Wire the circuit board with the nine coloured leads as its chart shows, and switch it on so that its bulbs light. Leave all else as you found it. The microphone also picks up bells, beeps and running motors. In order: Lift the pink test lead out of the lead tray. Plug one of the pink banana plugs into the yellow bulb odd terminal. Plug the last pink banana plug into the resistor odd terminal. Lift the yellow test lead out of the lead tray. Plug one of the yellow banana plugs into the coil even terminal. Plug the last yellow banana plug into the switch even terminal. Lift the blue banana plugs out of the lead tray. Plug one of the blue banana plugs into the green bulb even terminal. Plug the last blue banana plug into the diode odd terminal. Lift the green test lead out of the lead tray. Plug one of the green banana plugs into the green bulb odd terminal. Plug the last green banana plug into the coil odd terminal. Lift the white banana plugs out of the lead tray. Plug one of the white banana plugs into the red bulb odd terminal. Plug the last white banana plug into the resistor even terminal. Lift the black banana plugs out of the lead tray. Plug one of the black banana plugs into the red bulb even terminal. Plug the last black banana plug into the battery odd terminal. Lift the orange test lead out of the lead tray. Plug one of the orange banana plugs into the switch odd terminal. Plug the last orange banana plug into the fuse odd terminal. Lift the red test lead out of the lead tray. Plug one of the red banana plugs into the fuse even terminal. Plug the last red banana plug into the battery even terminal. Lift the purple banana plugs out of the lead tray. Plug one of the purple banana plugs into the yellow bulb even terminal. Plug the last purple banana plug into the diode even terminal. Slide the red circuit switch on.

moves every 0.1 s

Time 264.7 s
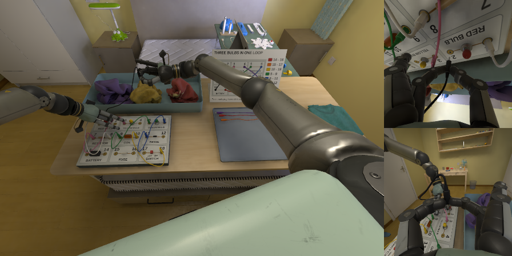C554 R442602390403500475475500597005t500487628i523591639m500509631r477591638e550578336 L394648371531586540415507552004t500511644i523422645m500490646r477411640e374552271 E481554

R501499497 L501504499
hold
L501499499
hold
hold
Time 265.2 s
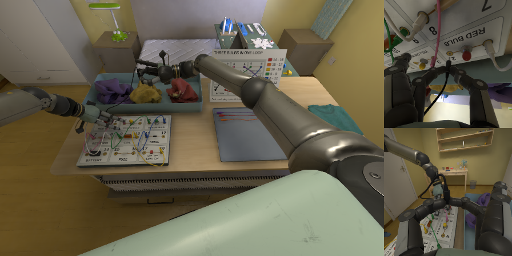C554 R442602390403500475475500597005t500487629i523591639m500509631r477591638e550578336 L394649371531586540415506552004t500511644i523422645m500490646r477411640e374553272 E481554

hold
R501498498
R501498497 L502498499
hold
hold
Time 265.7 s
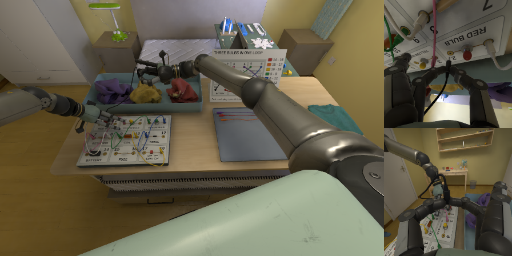C554 R442602390403501475475500597005t500487629i523591639m500509631r477591638e550578336 L394649371531586540415506552004t500511644i523422645m500490646r477411640e374553272 E481554

hold
hold
L500503500499500500500
L500507500497500500500
L501508501
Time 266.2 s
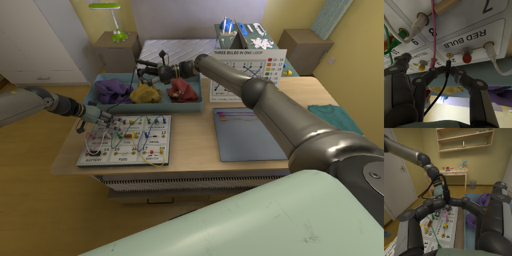C554 R442601390403501475475500597005t500487629i523591639m500509631r477591638e550578336 L394651372531587538415508552004t500511644i523422645m500490646r477411640e375553273 E481554

L502505502
L503504501
L503504501
L502504500
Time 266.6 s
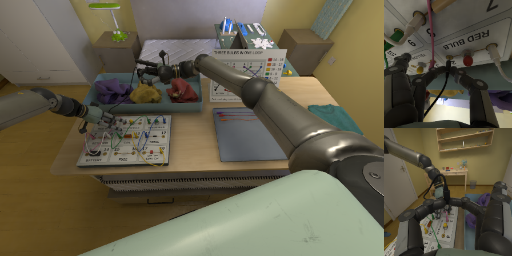C554 R442601390403501475475500597005t500487629i523591639m500509631r477591638e550578336 L394654373531587538415508552004t500511644i523422645m500490646r477411640e377555275 E481554

L501505499
hold
hold
hold
L500504498
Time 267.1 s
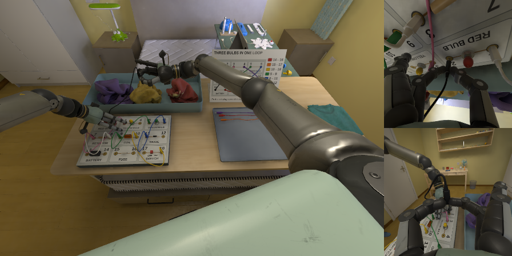C554 R442602390403500475475500597005t500487629i523591639m500509631r477591638e550578336 L394654373531587538415508552004t500511644i523422645m500490646r477411640e377556276 E481554

L500507498
L500509498
L500510497
L500512496
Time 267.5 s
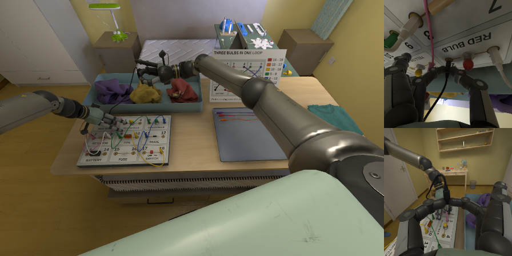C554 R442601390403500475475500597005t500487629i523591639m500509631r477591638e549578336 L394656374532587539415508552004t500511644i523422645m500490646r477411640e377557276 E481554

L499513496
hold
hold
Lm500533480
